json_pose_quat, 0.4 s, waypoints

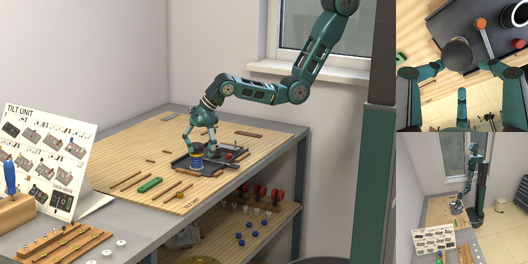R 407 361 879, 0 0 -100, -86 -51 0, 70, tips 0 -42 152, 37 22 153, -38 22 153. Base. Camera -610 2078 1629, 49 -81 -33, -86 -52 0
{"arm": {"position": [0.407, 0.361, 0.879], "rotation": [0.000, 0.870, -0.493, 0.002], "gripper": 0.070, "thumb": [0.000, -0.042, 0.152], "index": [0.037, 0.022, 0.153], "middle": [-0.038, 0.022, 0.153]}, "base": [0.000, 0.000, 0.000]}

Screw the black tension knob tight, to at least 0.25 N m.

{"arm": {"position": [0.442, 0.350, 0.879], "rotation": [-0.001, 0.869, -0.495, 0.001], "gripper": 0.071, "thumb": [0.000, -0.045, 0.153], "index": [0.038, 0.022, 0.152]}, "base": [0.000, 0.000, -0.001]}
